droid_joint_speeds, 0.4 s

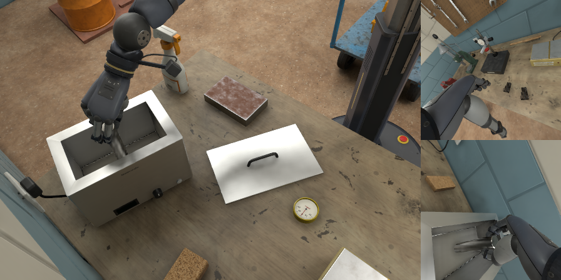R joints 82 93 -101 51 105 -29 -29, 377 -865 205, -2 -33 -95, 92 -37 11, 27, tips 16 25 124, 24 67 126, 7 67 126, -10 43 56, -22 42 51. L joints 87 13 -74 99 52 -100 77, 542 -31 338, 0 0 -100, -100 0 0, 96, tips 15 12 123, 21 -106 124, 4 -106 125, -13 -107 122, -28 -104 102. Torso joints 861. Camera 872 -608 827, -58 -5 -81, 4 99 -9

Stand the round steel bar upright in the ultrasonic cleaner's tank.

[0.00, 0.00, 0.00, 0.00, 0.00, 0.00, 0.00, 0.50, -0.002, -0.020, -0.001, 0.000, 0.025, 0.000, -0.003, 0.031, -0.002, 0.001, -0.005, 0.015, -0.002, -0.002, 0.011, 0.00, 0.00, 0.00, 0.00, 0.00, 0.00, 0.00, 0.00, 0.000, 0.000, 0.000, 0.000, 0.000, 0.000, 0.000, 0.000, 0.000, 0.000, 0.000, 0.000, 0.000, 0.000, 0.000, 0.000]
